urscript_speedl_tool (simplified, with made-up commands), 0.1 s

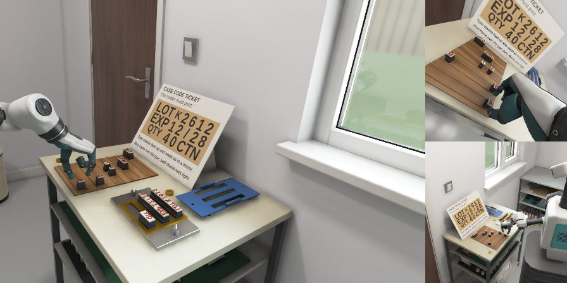R -340 400 759, 0 100 0, 75 0 66, 17, tips 15 24 125, 15 70 126, 7 44 74, -10 40 66, -21 39 60. Base. Camera 458, 4 33 94, 99 -11 0

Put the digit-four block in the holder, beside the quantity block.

speedl(in_tool([-0.006, 0.001, 0.062, 0.00, 0.00, 0.00]), a=5)
rq_move(247)
set_thumb([0.000, -0.017, -0.004])
set_index([0.000, 0.017, -0.004])
set_middle([0.000, 0.000, 0.000])
set_ring([0.000, 0.000, 0.000])
set_little([0.000, 0.000, 0.000])
set_base([0.000, 0.000, 0.00])
